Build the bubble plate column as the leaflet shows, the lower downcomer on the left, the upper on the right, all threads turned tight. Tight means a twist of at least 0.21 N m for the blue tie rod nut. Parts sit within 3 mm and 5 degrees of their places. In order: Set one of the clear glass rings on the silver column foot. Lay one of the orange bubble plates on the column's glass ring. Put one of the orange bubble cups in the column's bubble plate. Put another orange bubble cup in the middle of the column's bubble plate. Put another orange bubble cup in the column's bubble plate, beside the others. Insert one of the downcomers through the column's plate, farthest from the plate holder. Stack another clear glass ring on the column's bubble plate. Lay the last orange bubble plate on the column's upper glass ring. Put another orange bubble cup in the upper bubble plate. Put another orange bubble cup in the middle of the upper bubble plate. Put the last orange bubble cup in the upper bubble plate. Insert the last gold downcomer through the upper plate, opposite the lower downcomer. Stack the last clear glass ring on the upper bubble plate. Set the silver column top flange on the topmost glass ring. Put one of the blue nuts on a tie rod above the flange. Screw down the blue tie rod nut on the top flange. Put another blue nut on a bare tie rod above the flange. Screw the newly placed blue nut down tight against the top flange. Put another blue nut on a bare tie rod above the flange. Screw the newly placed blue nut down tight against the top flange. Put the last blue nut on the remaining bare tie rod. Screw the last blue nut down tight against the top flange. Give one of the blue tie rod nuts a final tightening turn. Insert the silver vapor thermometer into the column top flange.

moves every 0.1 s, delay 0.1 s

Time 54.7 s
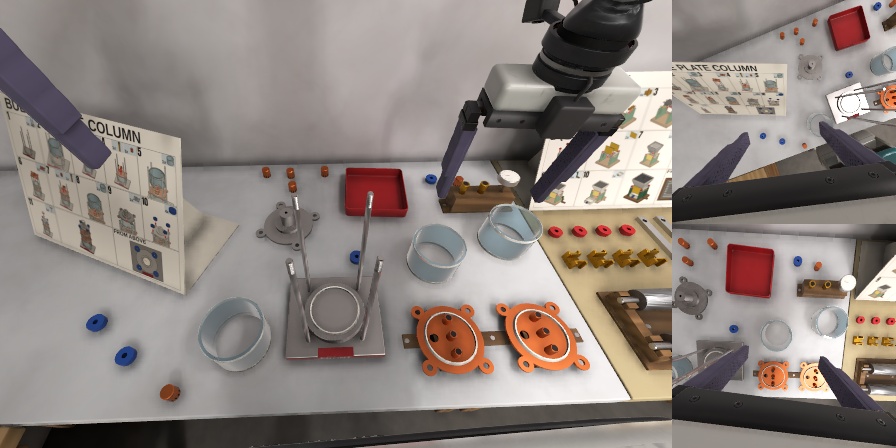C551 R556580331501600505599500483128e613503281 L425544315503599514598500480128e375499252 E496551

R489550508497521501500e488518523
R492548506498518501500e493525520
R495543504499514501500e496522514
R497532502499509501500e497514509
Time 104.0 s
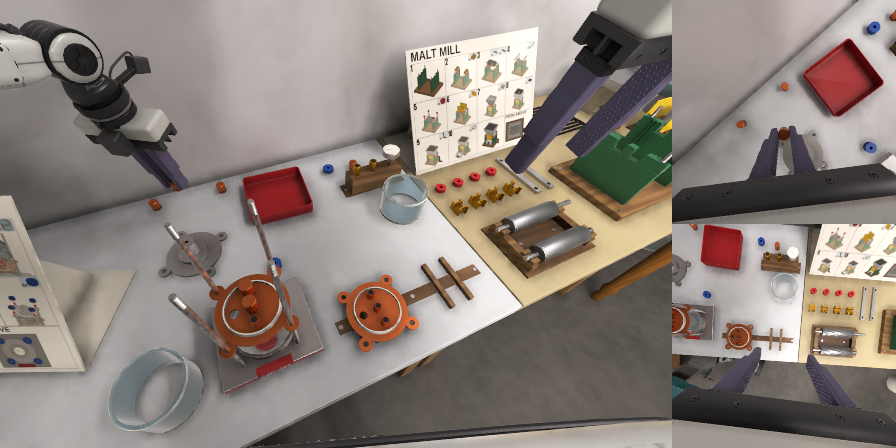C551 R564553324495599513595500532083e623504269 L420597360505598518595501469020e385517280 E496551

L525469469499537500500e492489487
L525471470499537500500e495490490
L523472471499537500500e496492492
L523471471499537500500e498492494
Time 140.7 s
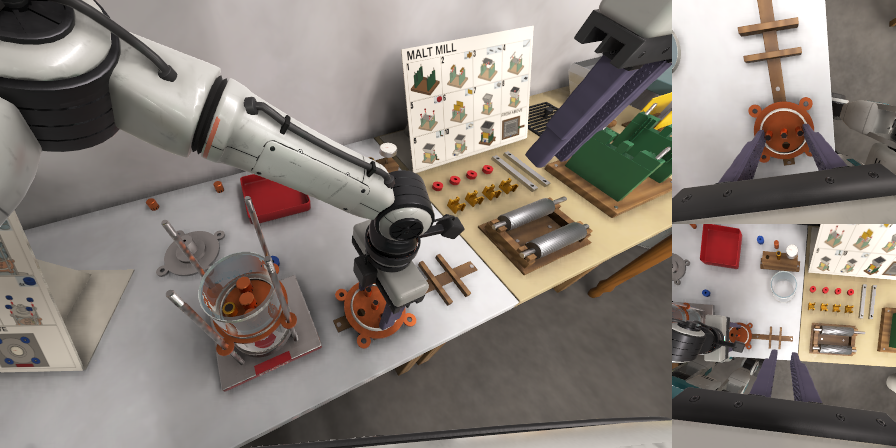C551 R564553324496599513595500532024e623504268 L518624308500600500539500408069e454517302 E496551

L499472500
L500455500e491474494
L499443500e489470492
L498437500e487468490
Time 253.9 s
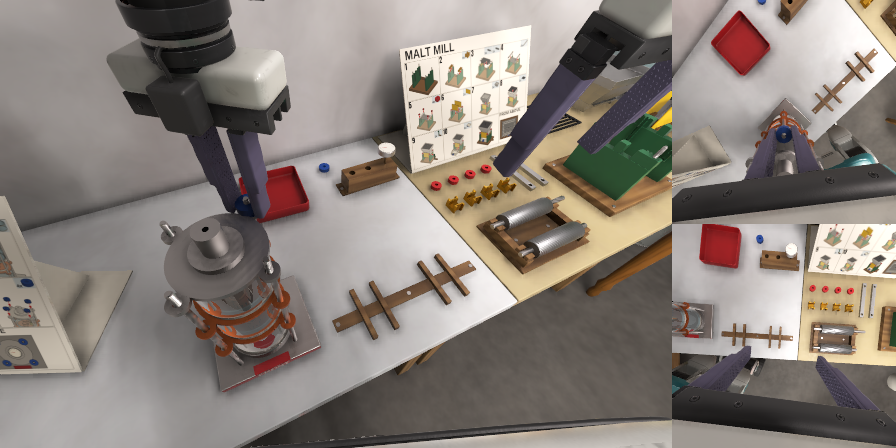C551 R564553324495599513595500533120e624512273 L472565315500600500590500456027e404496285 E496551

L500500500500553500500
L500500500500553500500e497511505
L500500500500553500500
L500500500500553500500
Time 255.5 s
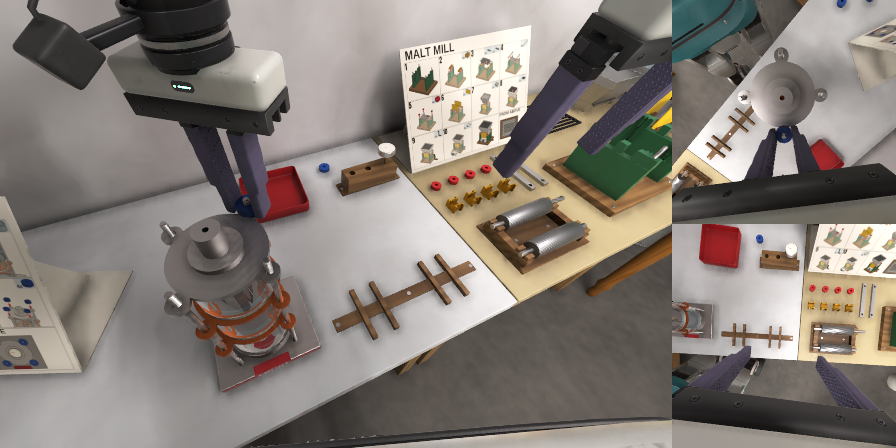C551 R564554324495599513595500533120e624512273 L473565315500600500405500530027e402514292 E496551

hold
L499500499500499500510
hold
hold
hold
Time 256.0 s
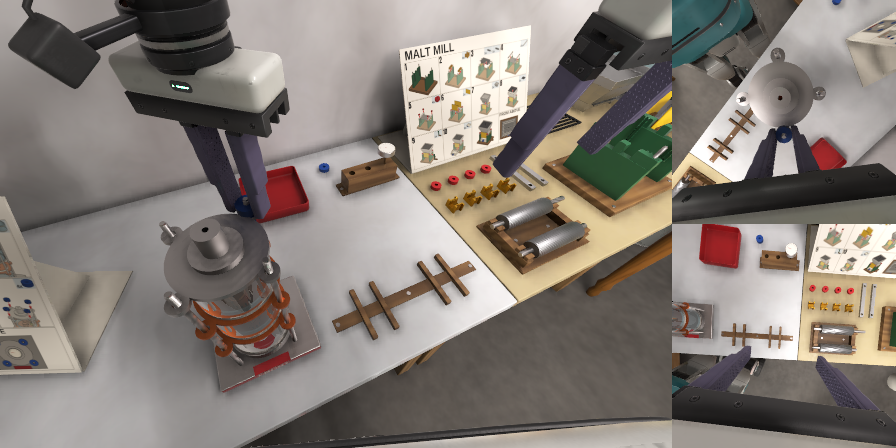C551 R564554324495599513595500533120e624512273 L472565315500600500405500531037e402514292 E496551

L500500500500500500500
L501500500
hold
hold
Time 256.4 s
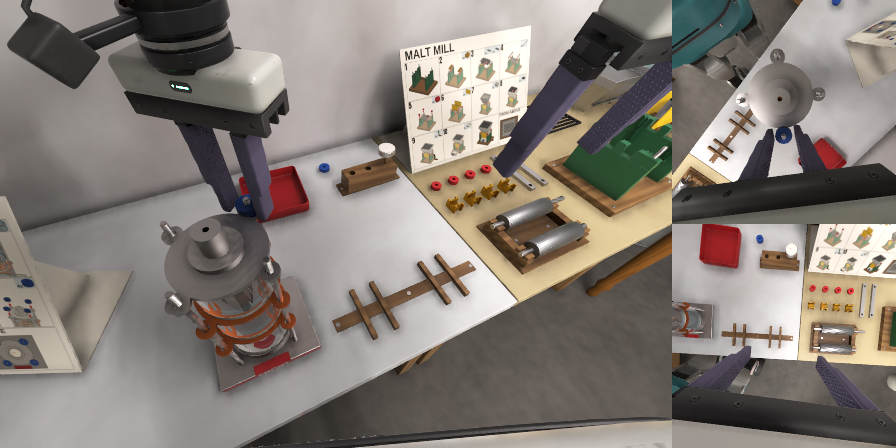C551 R564554324495599513595500533120e624512273 L472565315500600500405500531037e402514292 E496551

hold
L500487500
L498474500e503485496
L493470500500499500500e499476490
L487472500500495500500e494477487
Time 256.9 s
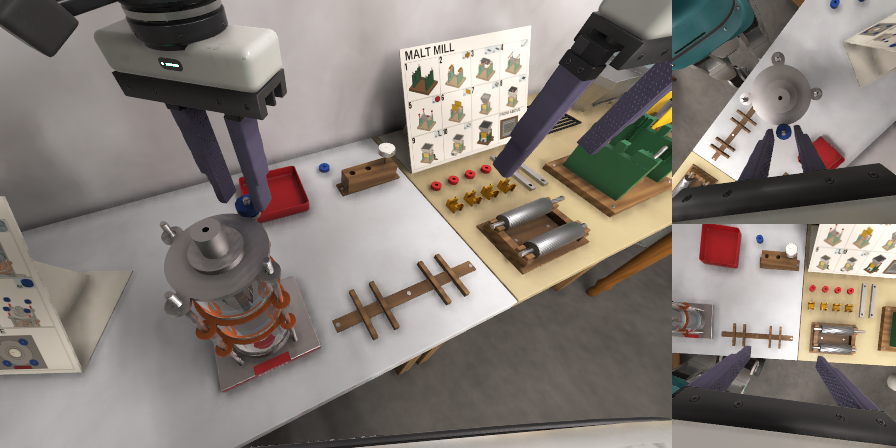C551 R564553324495599513595500533120e624512273 L472558315500600500405500531037e403507290 E496551

L483481500499485500500e491486488
L480492499498474500500e488494489
L479497499498467501500e486497488
L479499499499464501500e486497488
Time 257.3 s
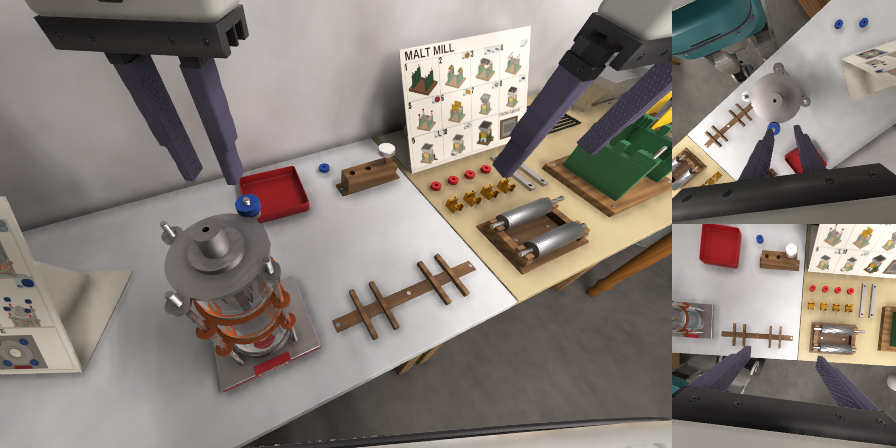C551 R564554324495599513595500533120e624512273 L464551314500600499400501502037e397504285 E496551

L481501499499463500500e486497487
L483502499498462499500
L484501500498462499500
L485501500499462499500
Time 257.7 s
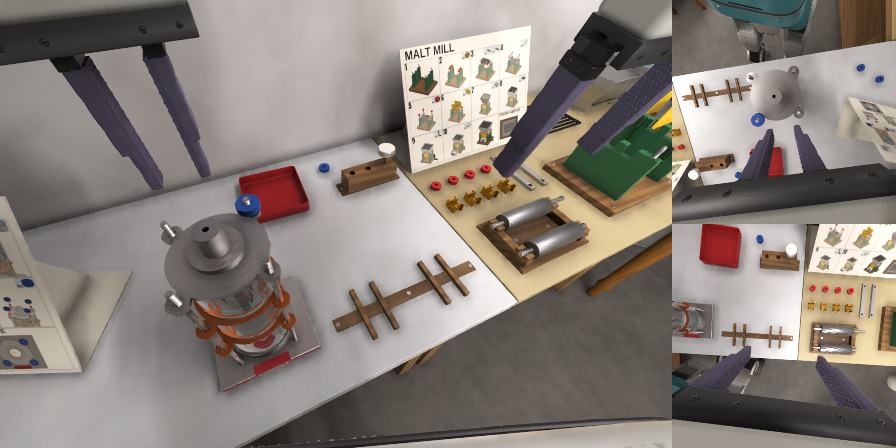C551 R564554324495599513595500533120e624512273 L456552314502600497415500447037e391503279 E496551

L486501500499462499500e488498487
L486501500499462499500e489497486
L486500500499462499500e489498486
L486501500499462499500e489499486
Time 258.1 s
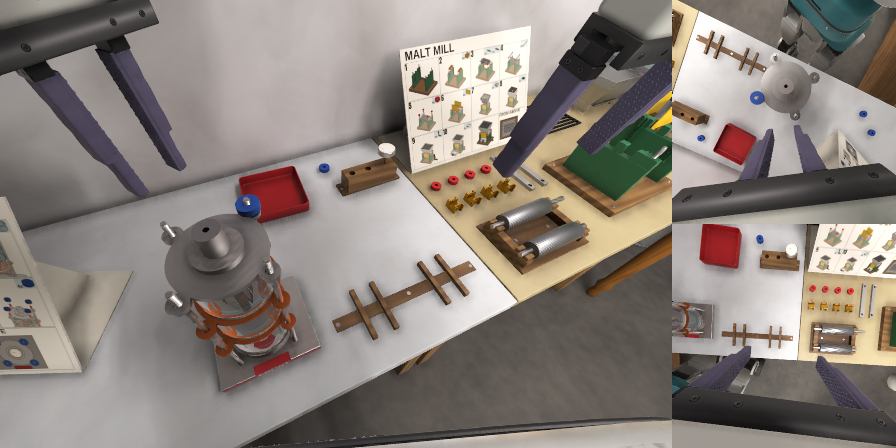C551 R564554324495599513595500533120e624512273 L450552314506600498458501409037e385503273 E496551

L485501500499462499500e489500486
L485501501500462498500e489501485
L485501501500462498500e489501485
L485501501500462499500e490501485
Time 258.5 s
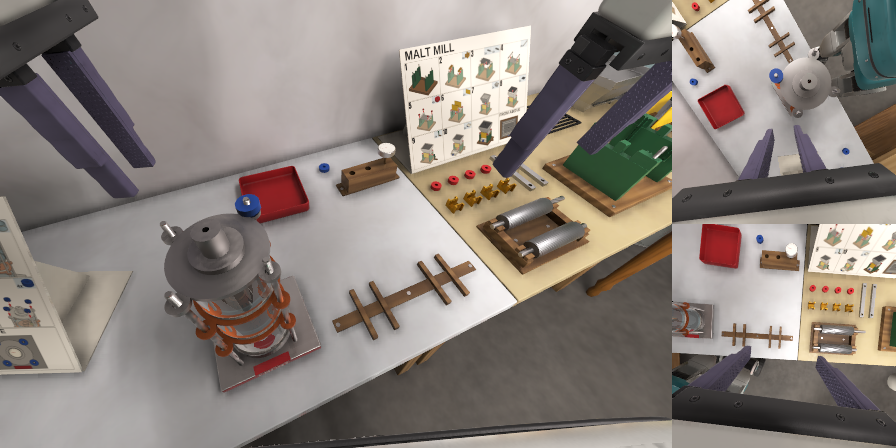C551 R564554324495599513595500533120e624512273 L443552314509600502516500401037e380503266 E496551

L485501501501463499500e491501486
L483501501501463499500e491502485
L482501501501462499500e491501485
L481501501501462499500e492502486
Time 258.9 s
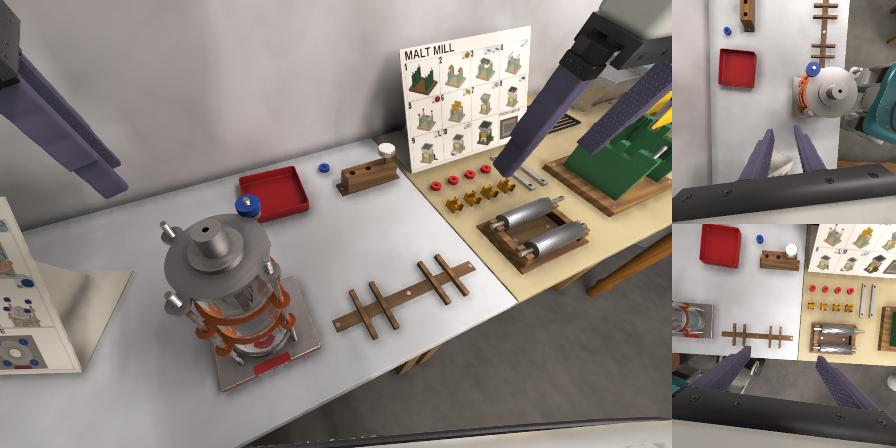C551 R564553324495599513595500533120e624512273 L436553315508599508567500426037e376504260 E496551

L480501501501464499500e493503487
L479502500501467499500e494503488
L482501500501475500500
L487500500500484500500
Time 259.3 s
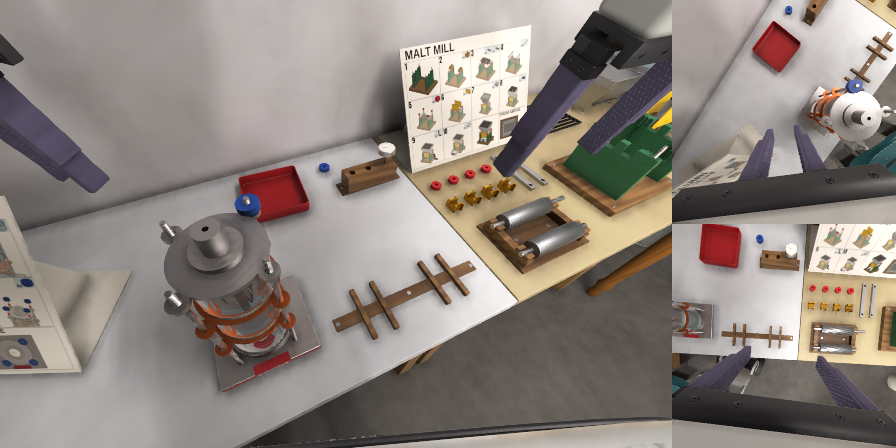C551 R564553324495599513595500533120e624512273 L427554315504599513595500470037e373505254 E496551

L493500500500492500500
hold
hold
hold
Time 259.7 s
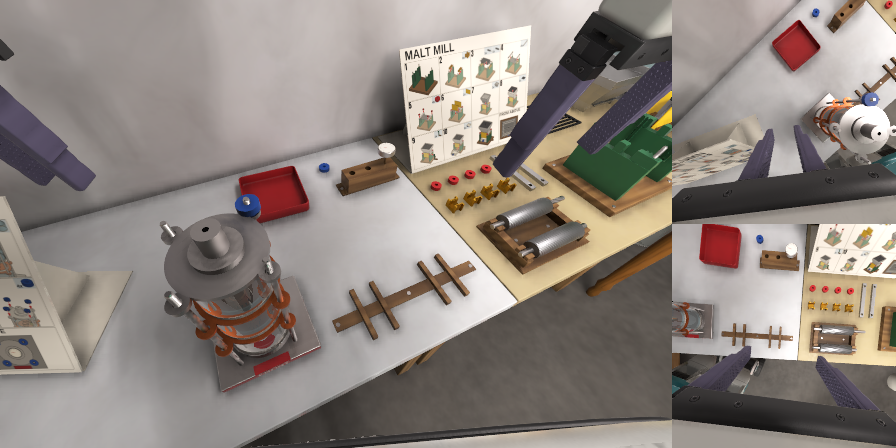C551 R564554324495599513595500533120e624512273 L424554315503599514598500480037e372506253 E496551

B500500504
B500500516
B500500533
R498499500 B500500549
L498500499500499500500 B500500559
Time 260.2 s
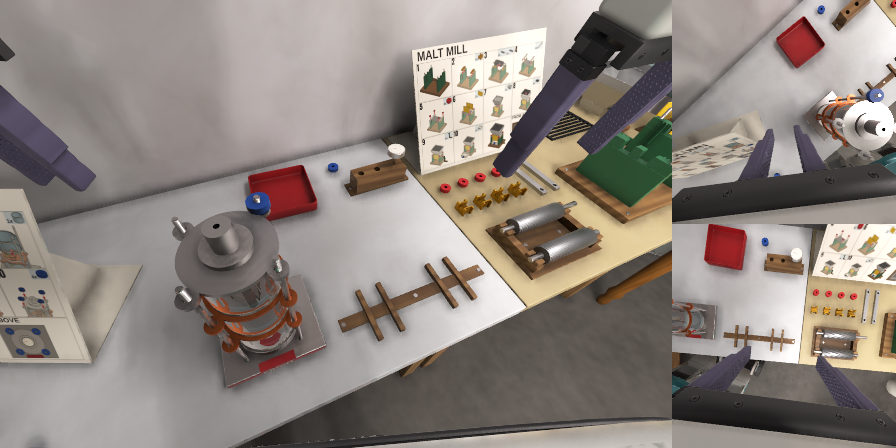C551 R564554324495599513595500533120e622512276 L424554315503599514598500480037e371506250 E496551

R499500501 B500500564
B500500565
B500500560
B500500549
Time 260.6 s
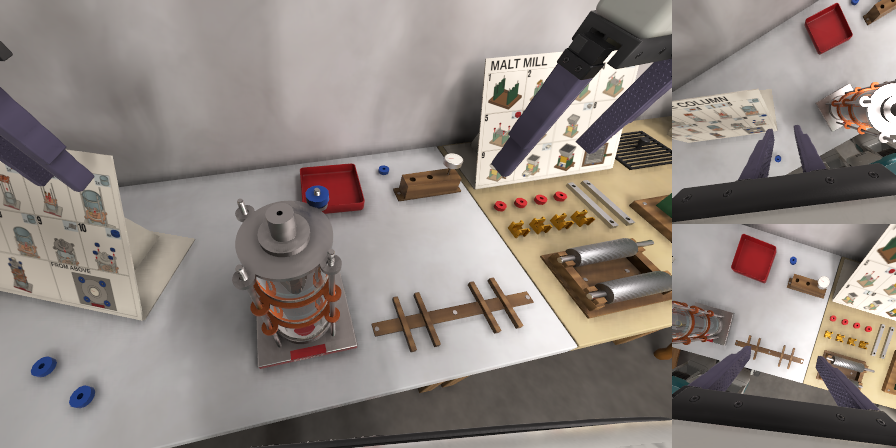C551 R563554324495599513595500533120e622512276 L424554315503599514598500481037e371506250 E496551

L501500500 B500500534
R501500499 B500500518
L501500501
R502500500 L501500501
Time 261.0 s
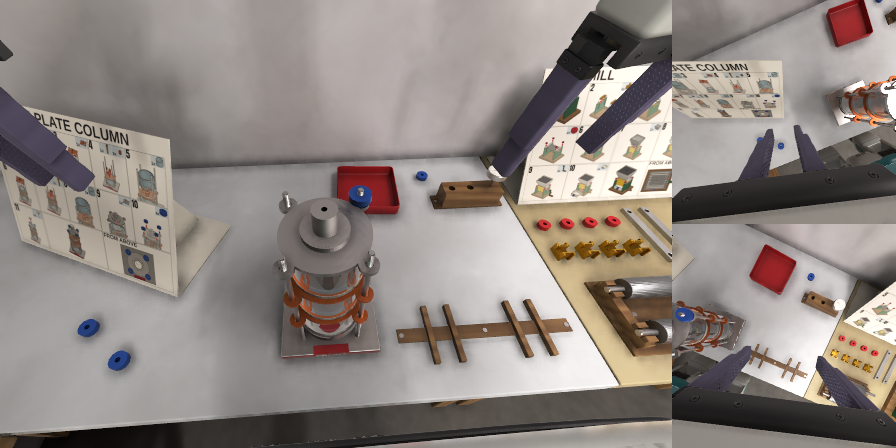C551 R564553324496599513595500533120e624512273 L424554315503599514598500481037e372506253 E496551

R501500500
hold
hold
hold
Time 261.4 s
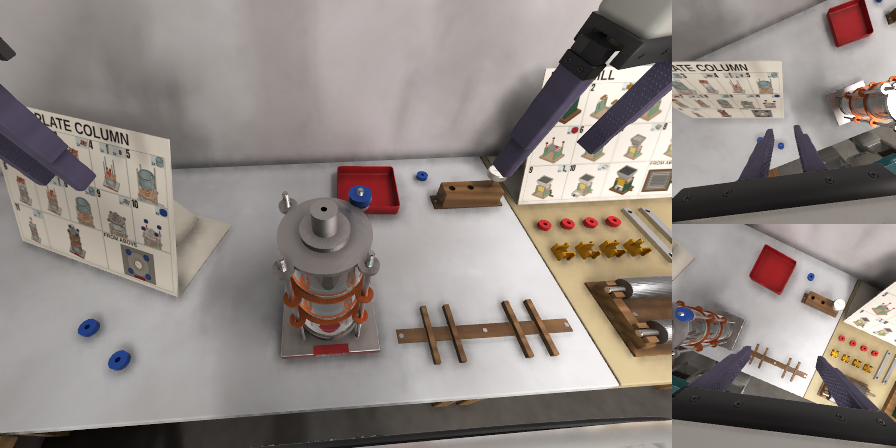C551 R564553324495599513595500533120e624512273 L424554315502599514598500481037e372506253 E496551

hold
L493511497500498500509
L485523494499496500500
L476536491498494500500
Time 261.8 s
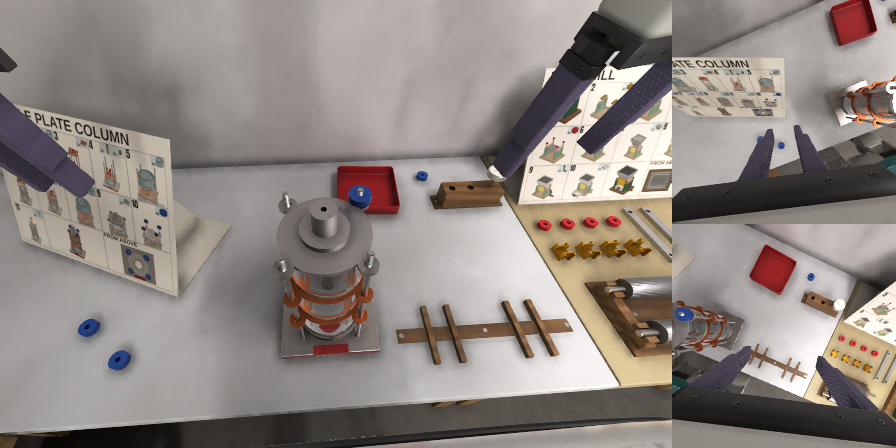C551 R564554324495599513595500533120e624512273 L421559314502599513599500484037e370509251 E496551

L471545488498491500500
L468550486497488500500
L467551485496487500500
L467551486496487500500
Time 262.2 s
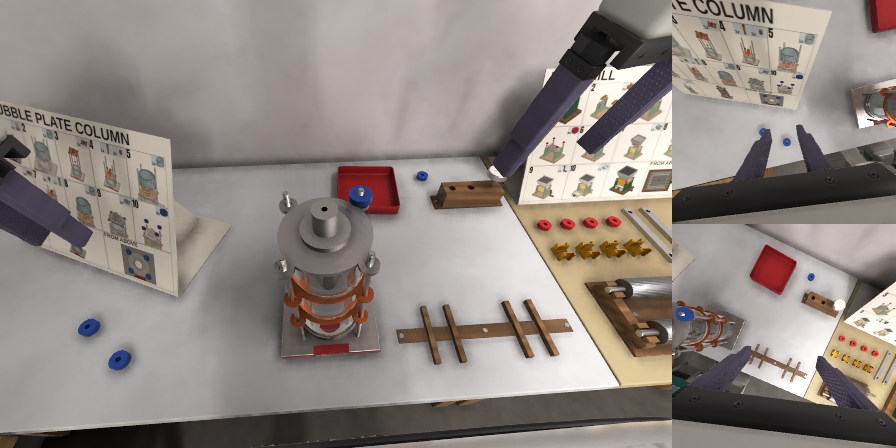C551 R564553324495599513595500533120e624512273 L408580308501600509600499500046e364522242 E496551

L467551486496486501500
L468551486496486500500
L470551486497487500500
L475552489497488500500
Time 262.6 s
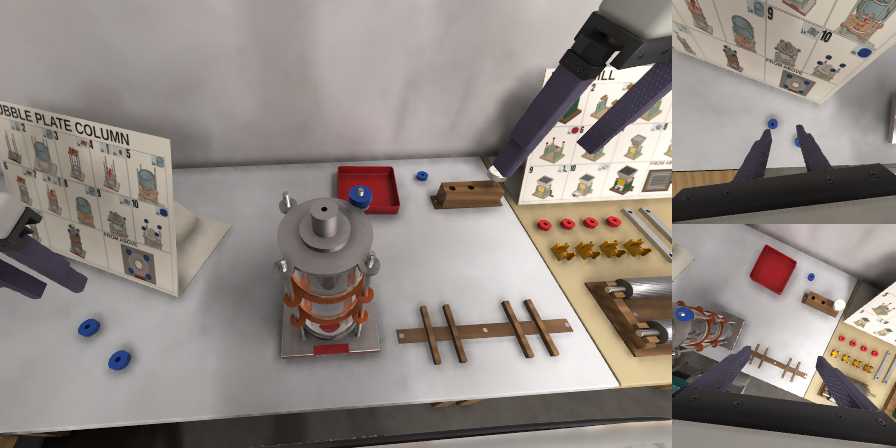C551 R564553324495599513595500533120e624512273 L393603302500600502598500521046e362532232 E496551

L483550492498490500500
L491539496499494500500
L497526499500497500500
L499513500
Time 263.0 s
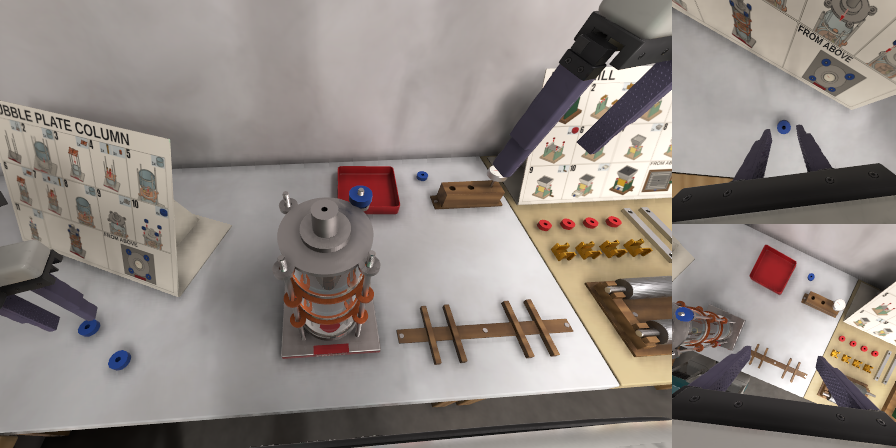C551 R564553324495599513595500533120e624512273 L389621300500600500595500531046e362534232 E496551

hold
L500500500
L500500500500500500500
L500501500
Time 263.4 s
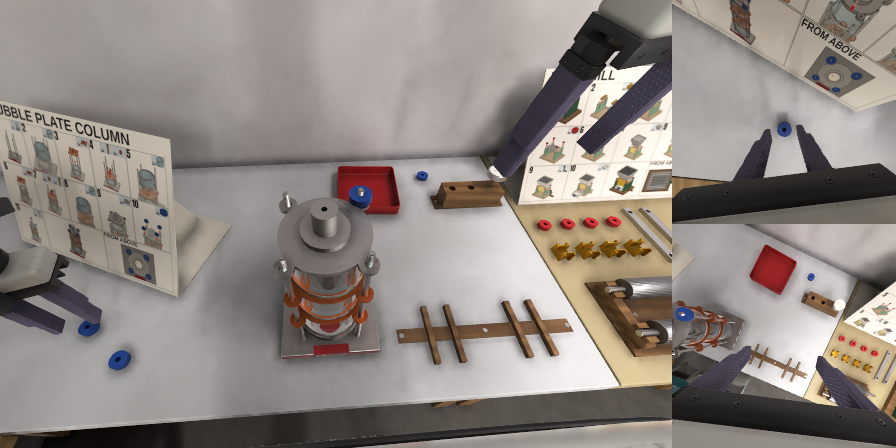C551 R564553324495599513595500533120e624512273 L388622300500600500595500531046e362534232 E496551

L501508499
L501515499
L500517499
L500514500
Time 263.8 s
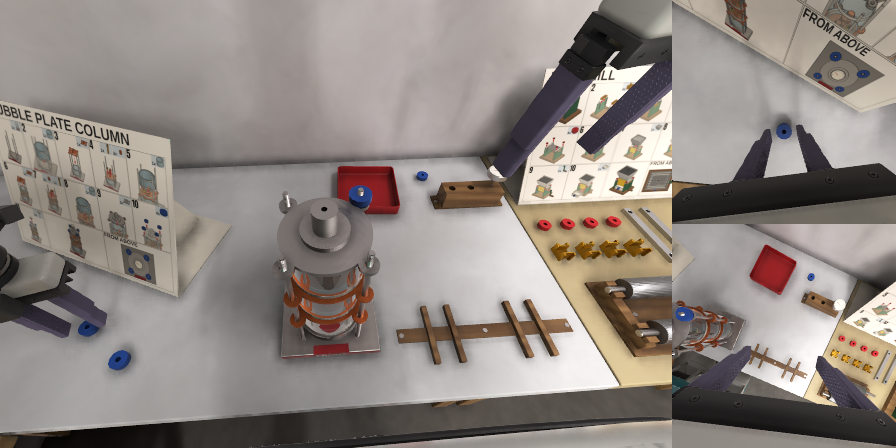C551 R564553324495599513595500533120e624512273 L389627299500600500595500531046e362534234 E496551

L501508500
hold
hold
L499500500500500500469
hold
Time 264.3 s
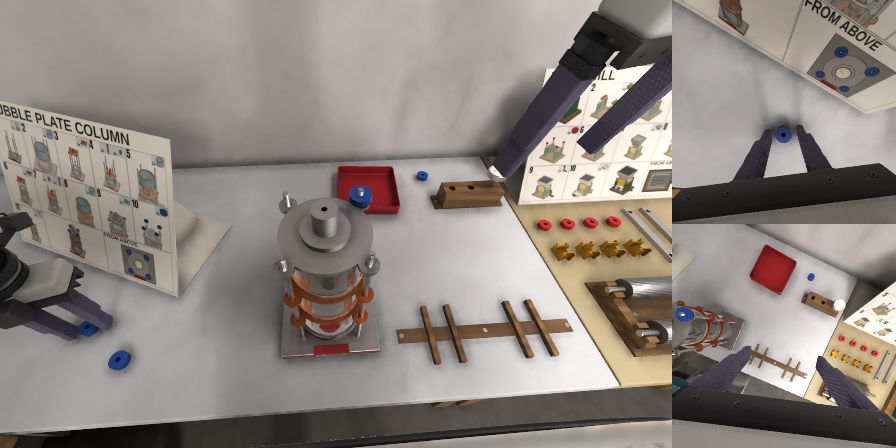C551 R564553324495599513595500533120e624512273 L389629299500600500595500531046e362534235 E496551

L500500500
hold
hold
hold
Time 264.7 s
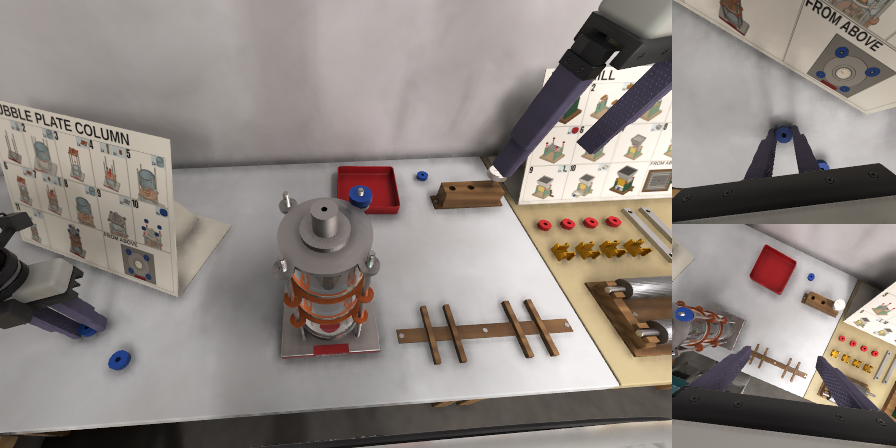C551 R564553324495599513595500533120e624512273 L389629299500600500595500531028e362534235 E496551

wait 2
L501487500500499500500
L503472500
L512462499500498500500
L522457498500496500500
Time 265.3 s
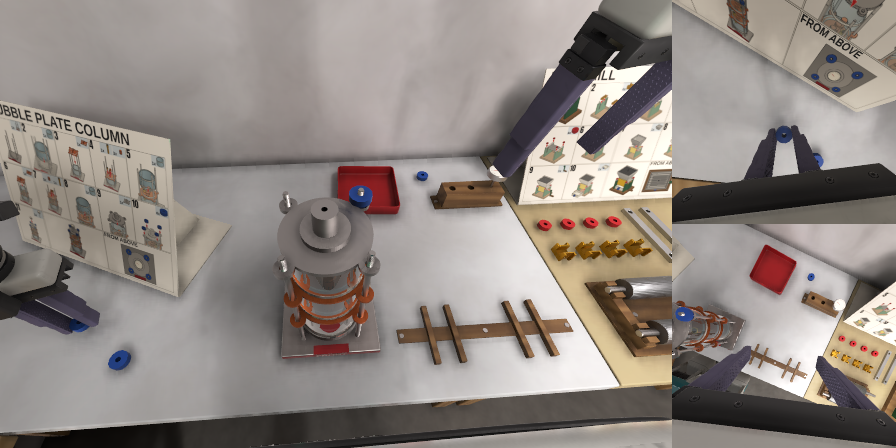C551 R564553324495599513595500533120e624512273 L391619299500600501594500533028e362534232 E496551

L536457498499494500500
L547460498499493500500
L551463498499493500500
L551463497499493499500
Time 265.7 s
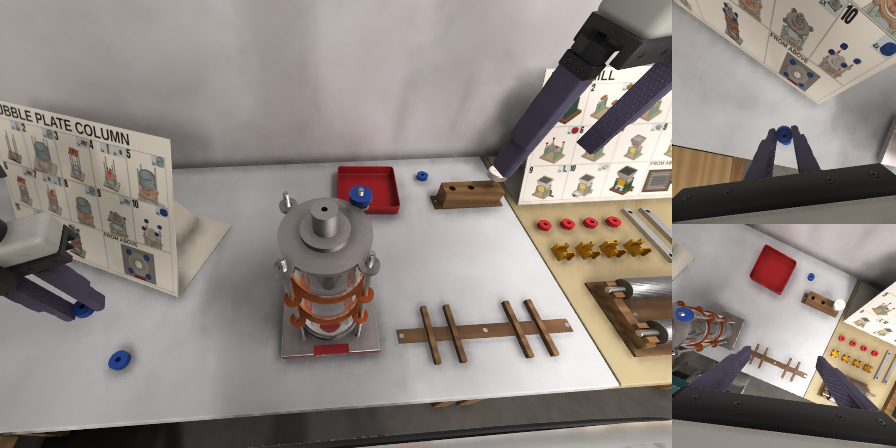C551 R564554324495599513595500533120e624512273 L410600298499600500590501543028e363530239 E496551

L552463497500492499500
L553463498500491499500e515471539
L553463498499491499500e520466540
L552463498499491499500e524465538
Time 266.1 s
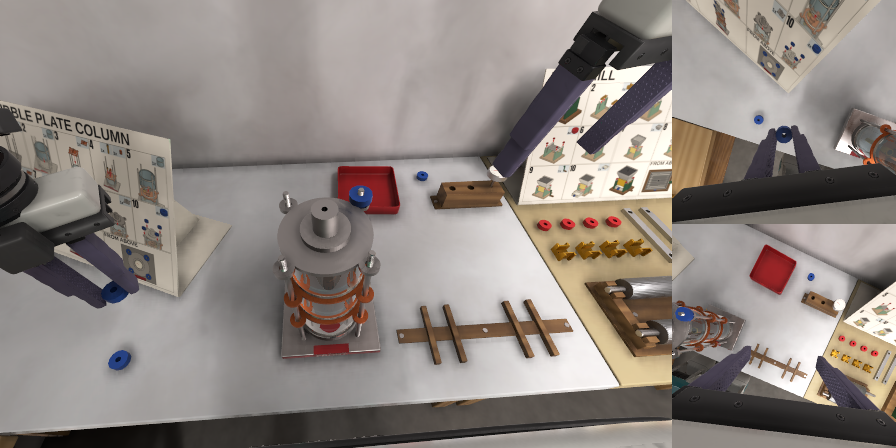C551 R564553324495599513595500533120e624512273 L432584297499600500584501554028e370517256 E496551

L553463498499491498500
L553463498500491498500
L553463497500491499500
L553463497500491499500
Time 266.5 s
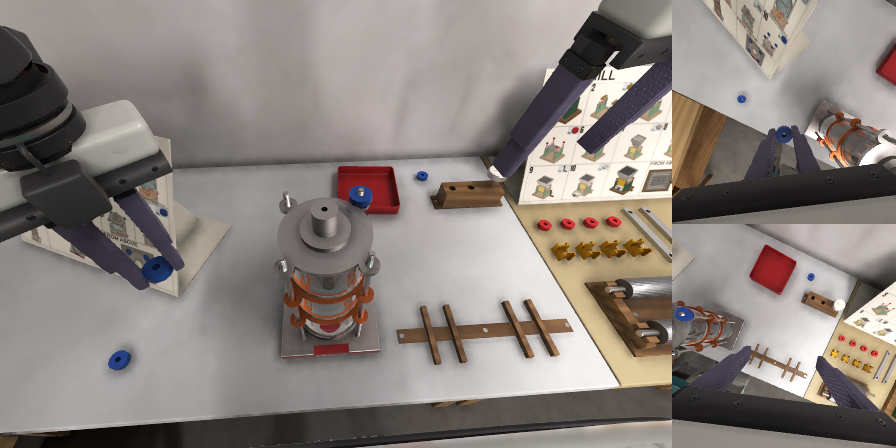C551 R564553324495599513595500533120e624512273 L455567295499600500576501565028e384502271 E496551

L551465498500493499500e542466519
L546468499499494499500e540470513
L536475499499495498500
L524483499500497498500
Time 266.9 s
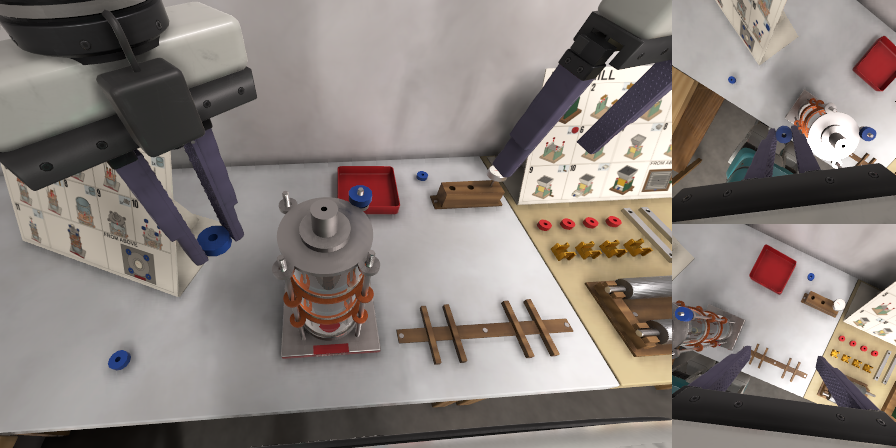C551 R564553324495599513595500533120e623512273 L474553295499600499569501572028e401489278 E496551

L511492499
L503498500
L500500500500500500500
hold
L502499500
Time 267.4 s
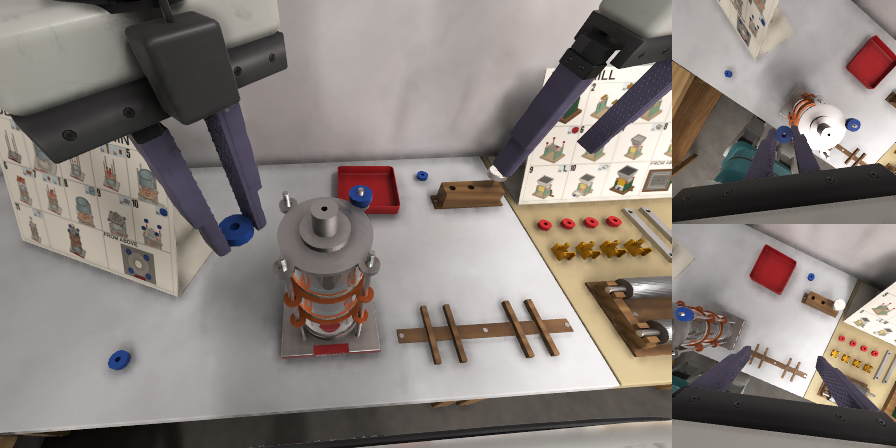C551 R564553324495599513595500533120e624512273 L477551294500600500568500573028e404488278 E496551

L509496500500499500500
L517493500
L518499500500499500500
L515508500500498500500
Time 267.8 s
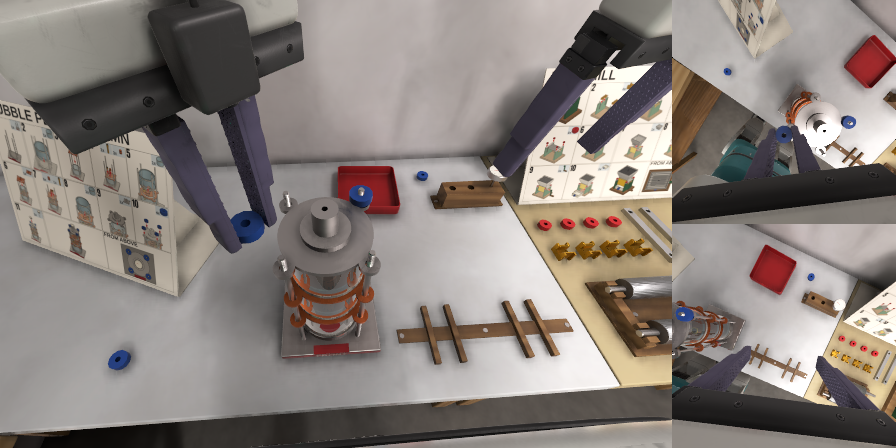C551 R564553324495599513595500533120e624512273 L482549294500600500568500574028e409486280 E496551

L509517500
L504522500
L501519500
L500513500
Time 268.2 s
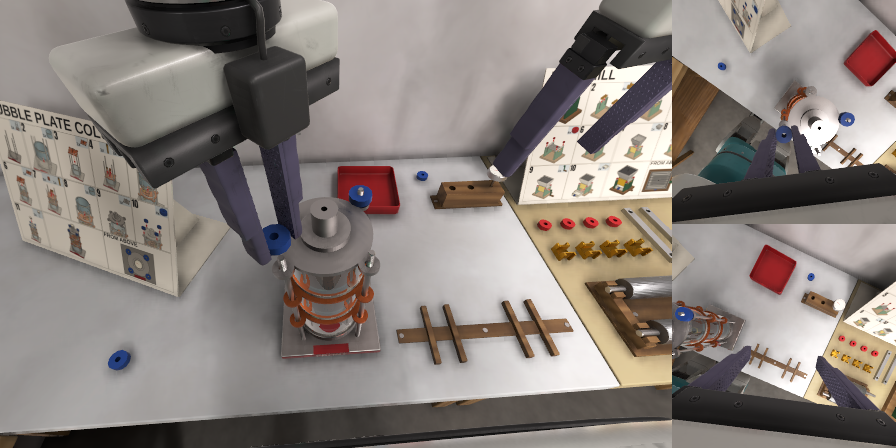C551 R564553324495599513595500533120e624512273 L485557294500600500566501575028e411488283 E496551

L500510500
L499511500
L499513500
L500510501
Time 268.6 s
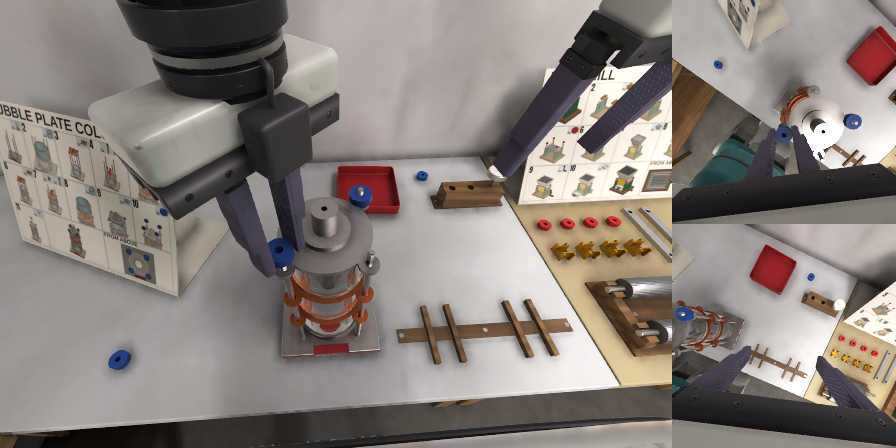C551 R564553324495599513595500533120e624512273 L485562294500600499566500575028e411490284 E496551

L500505501
L499502501501500500500
L499501501
hold
